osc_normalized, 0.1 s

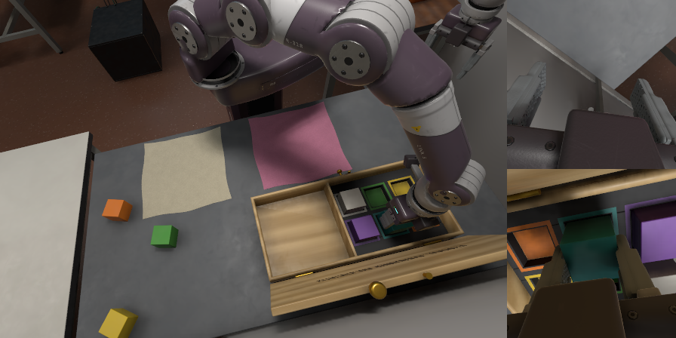R 533 -3 851, -1 0 -100, -35 -94 1, 50. L 304 326 977, 0 0 -100, -99 -16 0, 94. Base. Camera 530 -333 1475, -44 17 -88, 53 84 -10

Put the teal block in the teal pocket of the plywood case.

[0.000, 0.000, -0.012, 0.000, 0.000, 0.000, 0.15, 0.000, 0.000, 0.000, 0.000, 0.000, 0.000, -1.00, 0.000, 0.000, 0.000]
